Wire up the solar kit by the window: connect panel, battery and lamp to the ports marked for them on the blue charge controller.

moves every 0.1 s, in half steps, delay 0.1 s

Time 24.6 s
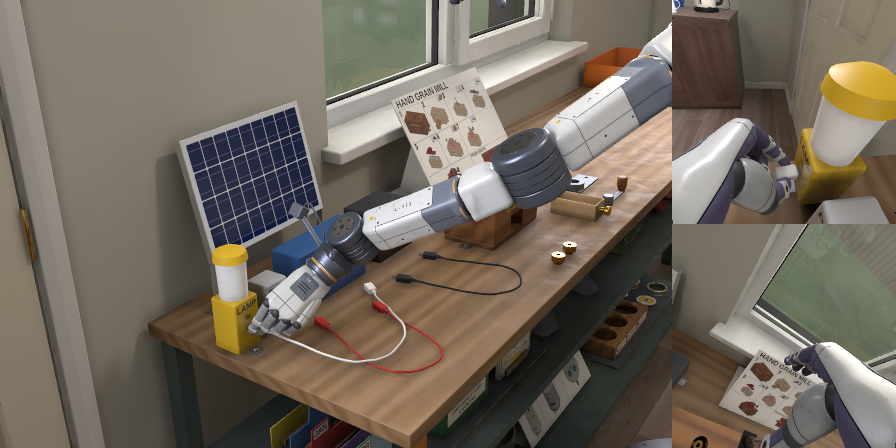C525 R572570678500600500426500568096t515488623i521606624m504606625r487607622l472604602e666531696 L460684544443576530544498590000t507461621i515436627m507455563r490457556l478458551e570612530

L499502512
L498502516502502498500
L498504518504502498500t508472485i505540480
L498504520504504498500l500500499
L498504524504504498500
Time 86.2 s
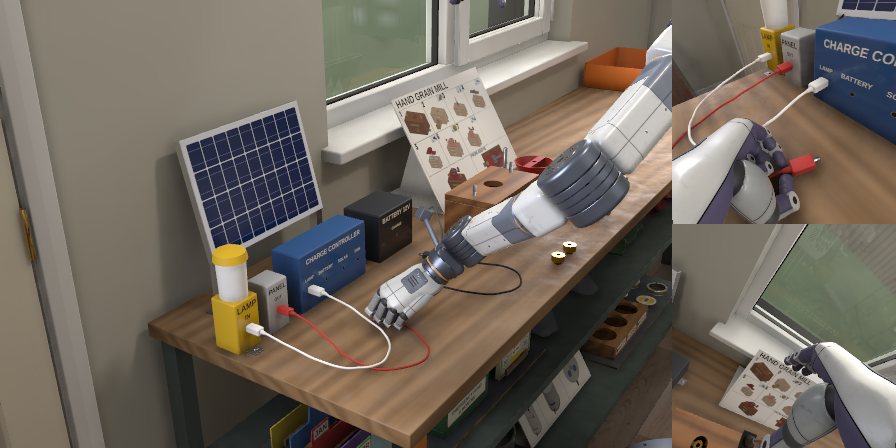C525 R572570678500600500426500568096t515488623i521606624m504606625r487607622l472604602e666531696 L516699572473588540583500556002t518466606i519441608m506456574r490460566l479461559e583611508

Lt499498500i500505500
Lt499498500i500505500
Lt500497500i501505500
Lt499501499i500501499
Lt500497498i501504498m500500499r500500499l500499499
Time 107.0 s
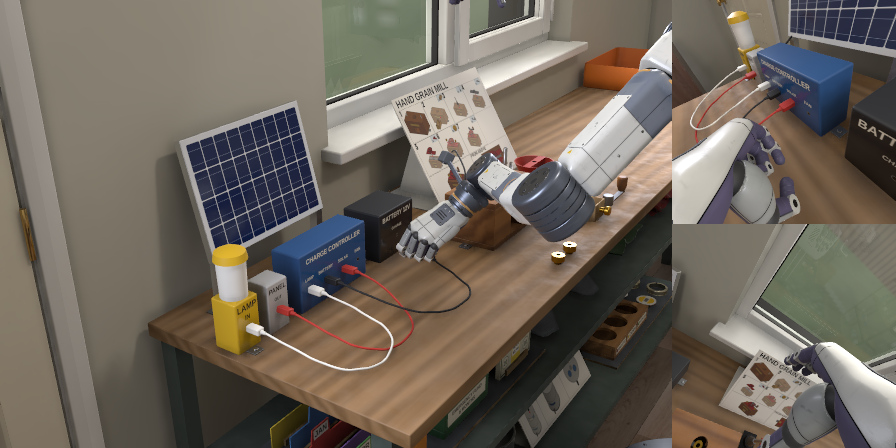C525 R572570678500600500426500568096t515488623i521606624m504606625r487607622l472604602e666531695 L535686612473591532581504559007t518469607i518437608m506456574r490459566l479460560e580627531

L553522553506520497500e510520517
L538516539504516498500
L527512526502510498500
L513506511
L504502504
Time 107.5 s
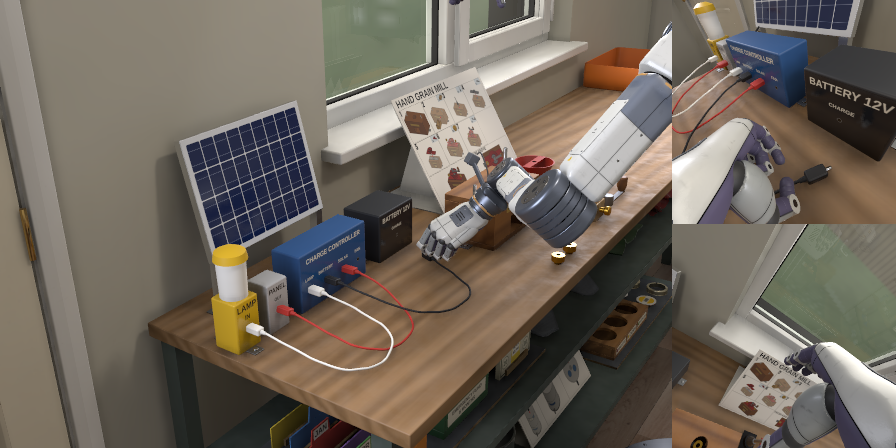C525 R572570678500600500426500568096t515488623i521606624m504606625r487607622l472604602e666531695 L546691623479590538588501547007t518469607i518437608m506456574r490459566l479460560e582631535

hold
hold
L495514509
L492528517502496500500
L494536519
L495532515
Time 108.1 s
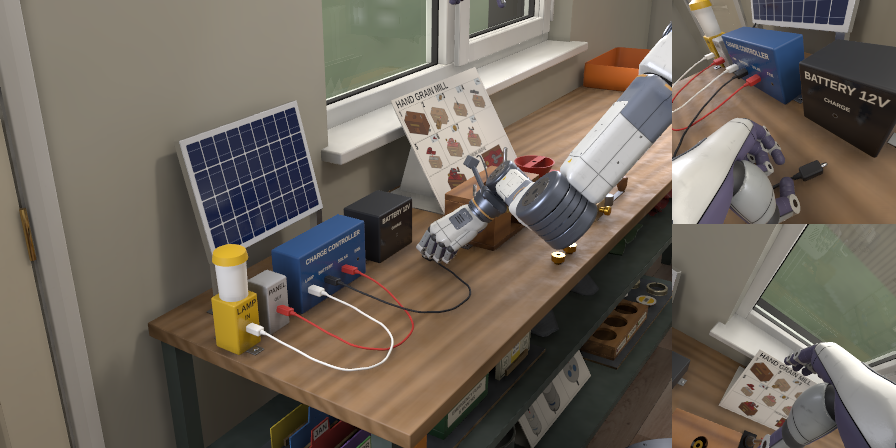C525 R572570678500600500426500568096t515488623i521606624m504606625r487607622l472604602e666531696 L545694624479590538588500547007t518469607i518437608m506456574r490459566l479460560e583633537

L497524506
L500518502
L500512500
hold
hold
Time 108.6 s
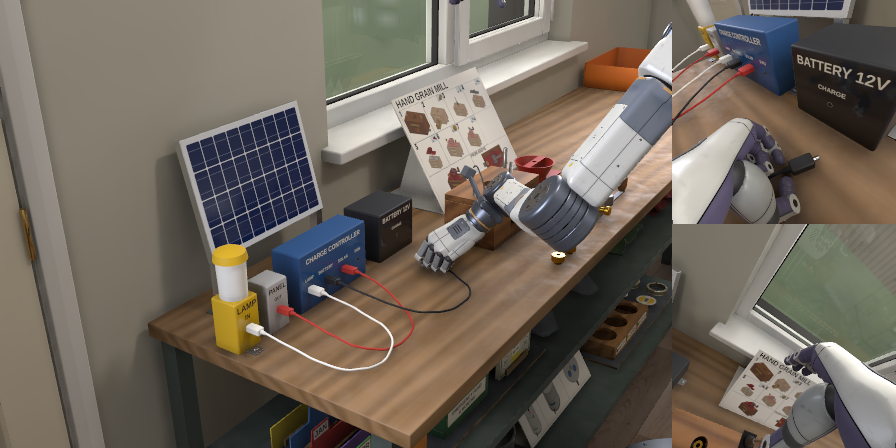C525 R572570678500600500426500568096t515488623i521606624m504606625r487607622l472604602e666531695 L545699626479590539588500548007t518469606i518437608m506456574r490459566l479460560e585636540

L500504500
Lt499495500i500505500
Lt500495500
Li501505500
Li501505500
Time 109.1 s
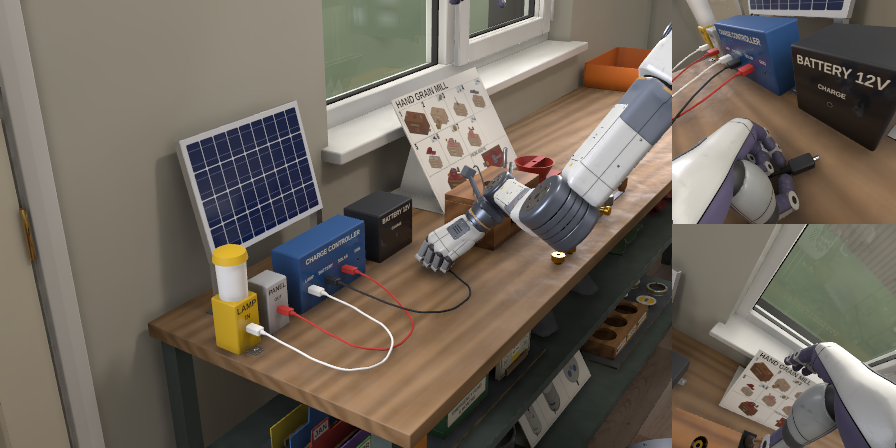C525 R572570678500600500426500568096t515488623i521606624m504606625r487607622l472604602e666531696 L545699626479590539588500548002t518465606i518441608m506456574r490459566l479460560e585636540

Li500505500
Lt499499500i500505500
Lt499498500i500502500
Lt500499499r500500499
Lt500496498i501504498m500500498r500500497l500500498
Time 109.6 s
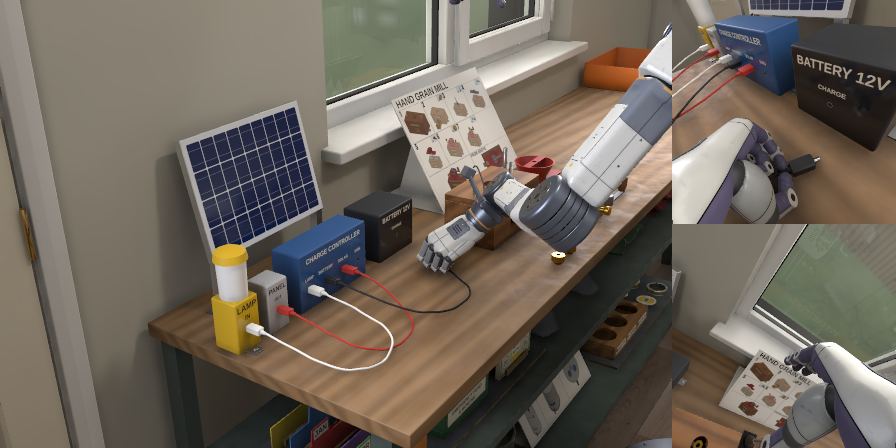C525 R572570678500600500426500568096t515488623i521606624m504606625r487607622l472604602e666531696 L545699626479590539588500548000t518464606i519446608m506456574r490459566l479460560e585636540

Lt500494497i501507496m500500497
Lm500500497r500500497l501500497
Lm500500497r500500497
Lt500494497i501506497m500500497r500500497l501499498
Lm500500497r500500497l500500498
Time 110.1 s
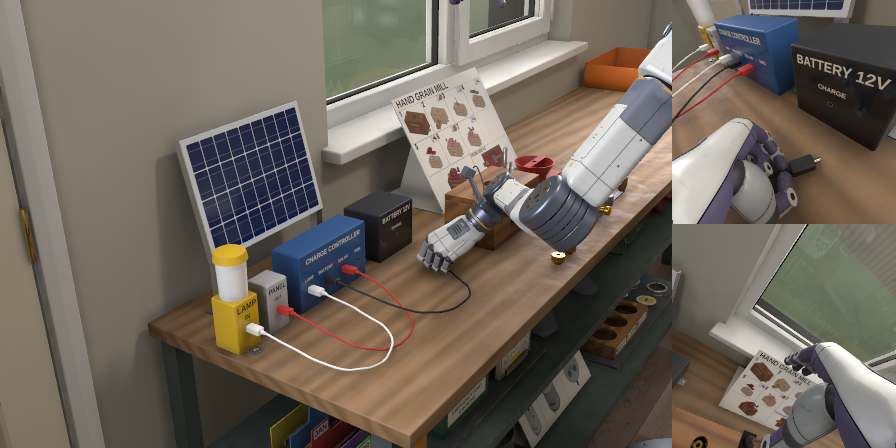C525 R572570678500600500426500568096t515488623i521606624m504606625r487607622l472604602e666531696 L545699626479590539588500548000t518463605i519447607m506456570r490460562l479460556e585636540

Lm500500497r500500497l500500498
hold
Lm500500497r500499497l500499498
hold
hold
Lm500499498r499499499l500499498
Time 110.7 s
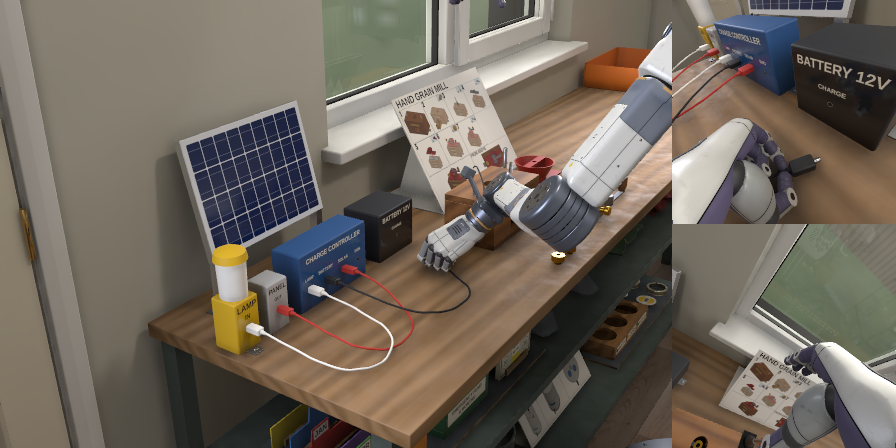C525 R572570678500600500426500568096t515488623i521606624m504606625r487607622l472604602e666531696 L545699626479590539588500548000t518463605i519447607m506456564r491459557l479459552e585636540

L500500500
L500494500
L500486500500498500500
L500474500500496498500t500496498i501504498r500499499
L498466500500492498500t500498499i500503499r500499500e488490503
L494468503500486498500m500500502r500500501l501500501
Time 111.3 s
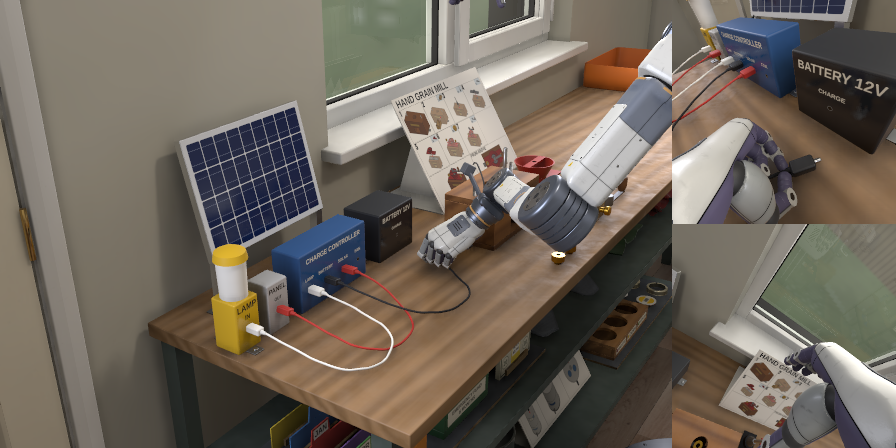C525 R572570678500600500426500568096t515488623i521606624m504606625r487607622l472604602e666531696 L545697626479590538587500549000t518463605i519447607m506455563r490458556l478458551e584636540

L492478505502480498500t500497499r500500502l501501502
L492486505502478496500m500500502
L490490505502476496500
L490490505500476496500
L493492507502476498500
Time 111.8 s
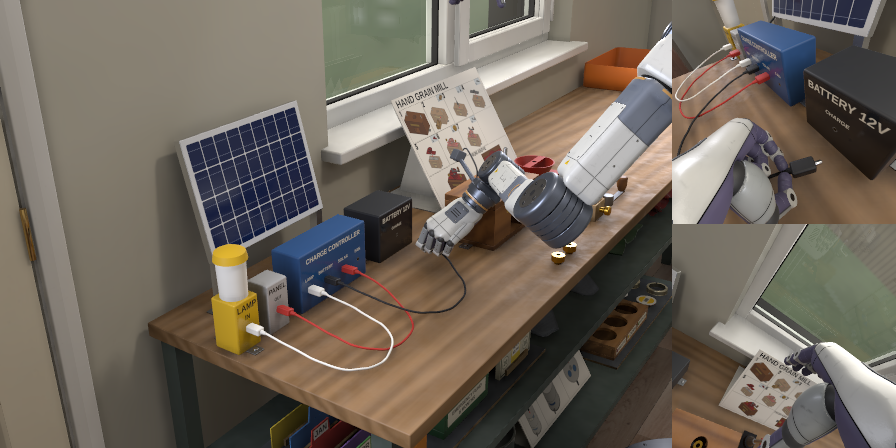C525 R572570678500600500426500568096t515488623i521606624m504606625r487607622l472604602e666531695 L543691627475590535576496565000t517464606i519447608m507455565r490458558l479459553e584637546

L490492505502476498500
L490494505502476496500
L488494505500478496500
L489496507500480498500
L489496509500480498500
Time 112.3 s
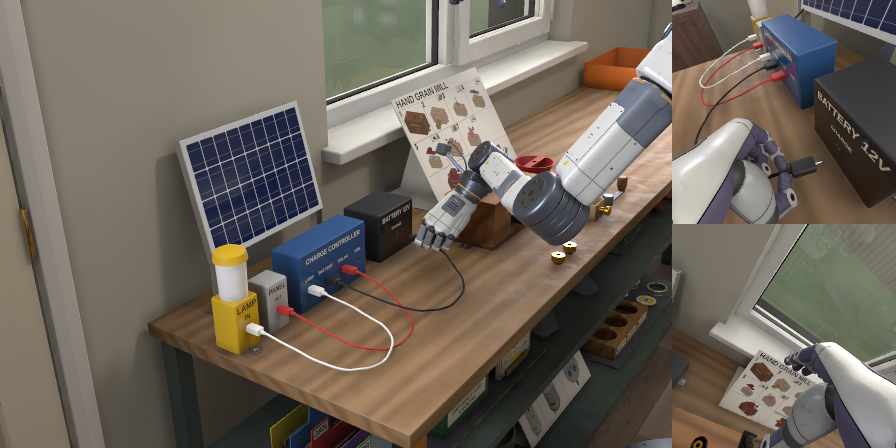C525 R572570678500600500426500568096t515488623i521606624m504606625r487607622l472604602e666531695 L540689628471591530561494579000t517464606i519447608m507455565r490458558l479459553e585639554

L487498509502482498500e497498528
L487500511502488498500
L485504509500494498500
hold
hold
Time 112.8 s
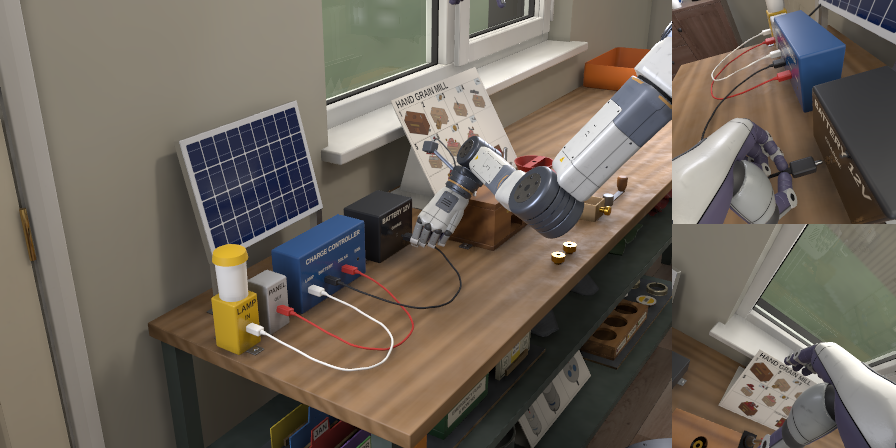C525 R572570678500600500426500568096t515488623i521606624m504606625r487607622l472604602e666531695 L537689630469591527552492585000t517464606i519447608m507455565r490458558l479459553e584639560

L500500500
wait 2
L498500502
L494498505
L494498505
L494500503
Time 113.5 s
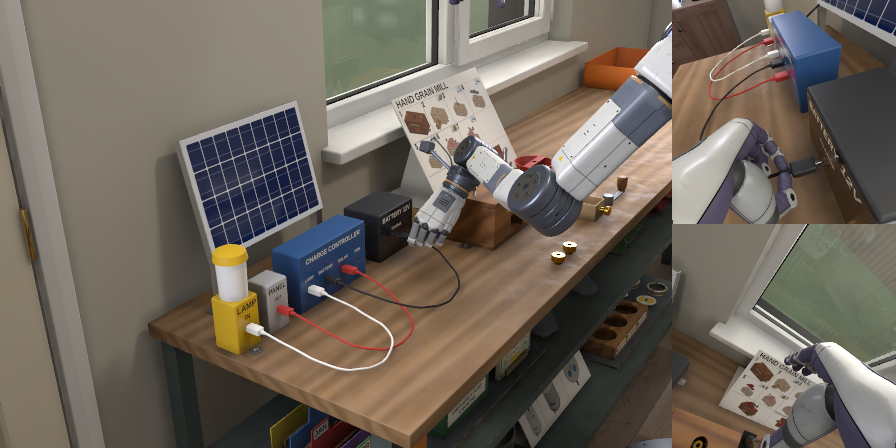C525 R572570678500600500426500568096t515488623i521606624m504606625r487607622l472604602e666531696 L536689631469591527552492585000t517464606i519447608m507455565r490458558l479459553e584638561

L496500502
L494500503
L496500504
L496500504
L496498504
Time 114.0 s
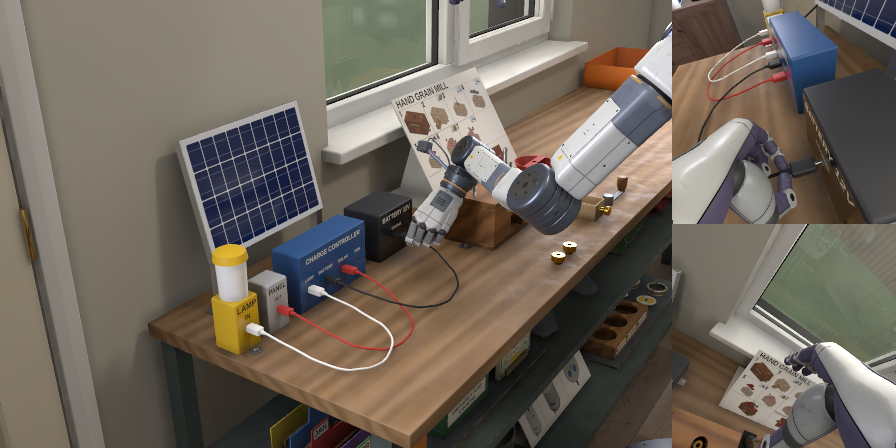C525 R572570678500600500426500568096t515488623i521606624m504606625r487607622l472604602e666531696 L535689632469591527552492585000t517464606i519447608m507455565r490458558l479459553e584638562

L494498505
L495498507t501496499i501504498
L495500507t501495498i501505497
L494500505m500500499r500500499l500499499
Lt502494498i501506497m500500498r500500498
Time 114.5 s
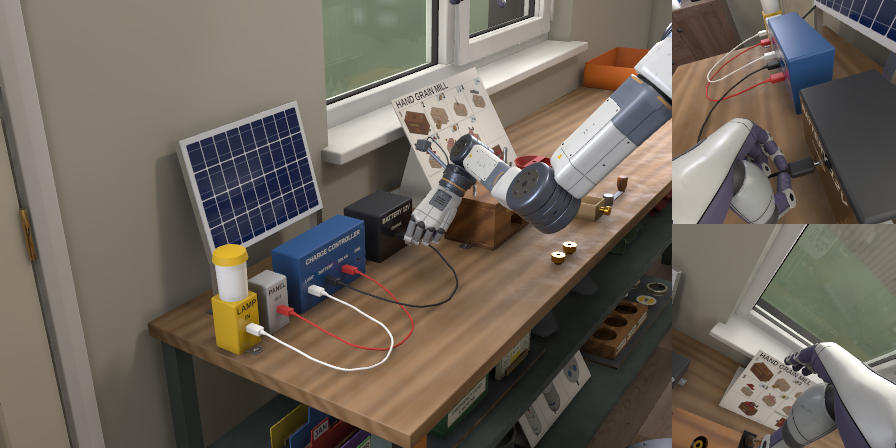C525 R572570678500600500426500568096t515488623i521606624m504606625r487607622l472604602e666531696 L534689633469591527552492585000t516463606i519447608m507455565r490458558l479459552e584638563

Lt502493497i501507496r500499498
Ll500500499
hold
L494500505
L493500507
L491500509
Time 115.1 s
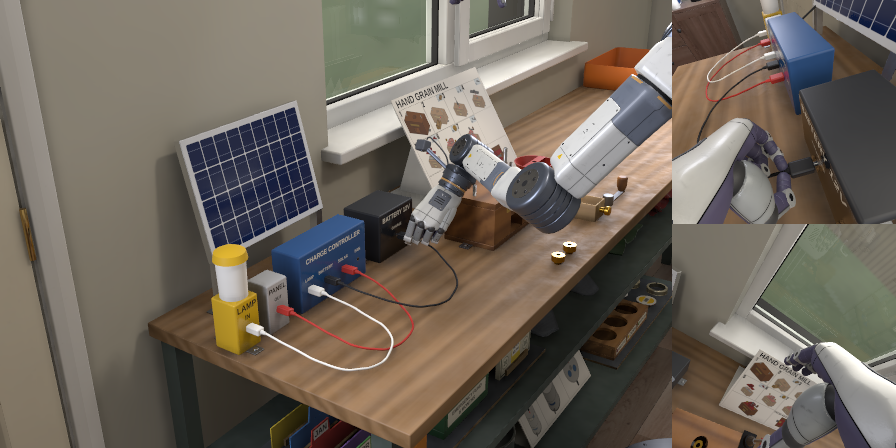C525 R572570678500600500426500568096t515488623i521606624m504606625r487607622l472604602e666531696 L534689633469591527552493585000t516463606i519447608m507455563r490457556l478458551e584638563

L491500511
L489498511
L487498513
L487500513
L487498513
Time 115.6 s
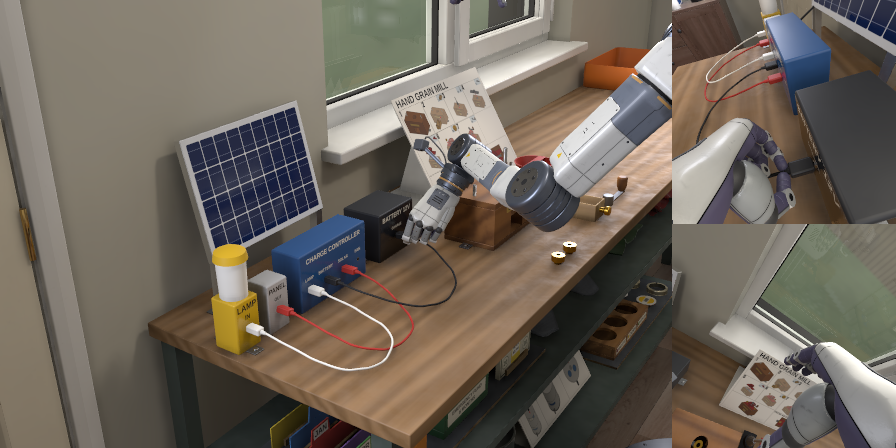C525 R572570677500600500426500568096t515488623i521606624m504606625r487607622l472604602e666531695 L533689634469591526551493585000t516463606i519447608m507455563r490457556l478458551e584638564

L487496515
L486496517
L484496520
L482496520
L482494520
